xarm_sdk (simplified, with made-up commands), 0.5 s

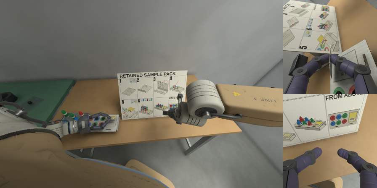R 422 10 126, 52 15 -84, 28 -96 1, 28, tips 0 -23 146, 0 22 146. L 259 331 83, 77 -56 -31, -55 -34 -76, 0, tips 0 7 145, 0 -5 147. Base. Camera 93 39 568, 63 31 -71, 44 -90 0
right.set_servo_cartesian([421.6, 10.5, 126.1, 179.4, -32.3, 16.8])
right.set_gripper_position(191)
right.move_thumb(0.0, -23.0, 146.2)
right.move_index(0.0, 22.0, 146.2)
left.set_servo_cartesian([259.3, 331.2, 83.5, -111.8, -34.7, -113.3])
left.set_gripper_position(0)
left.move_thumb(0.0, 6.9, 145.4)
left.move_index(0.0, -5.5, 146.5)
base.move(0.0, 0.0, 0.0)

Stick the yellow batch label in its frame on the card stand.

right.set_servo_cartesian([421.5, 10.6, 126.2, 179.5, -32.3, 16.8])
right.set_gripper_position(193)
right.move_thumb(0.0, -23.2, 146.1)
right.move_index(0.0, 22.3, 146.3)
left.set_servo_cartesian([259.0, 333.6, 79.2, -112.7, -36.5, -112.4])
left.set_gripper_position(4)
left.move_thumb(0.0, 2.1, 143.6)
left.move_index(0.0, 4.8, 142.0)
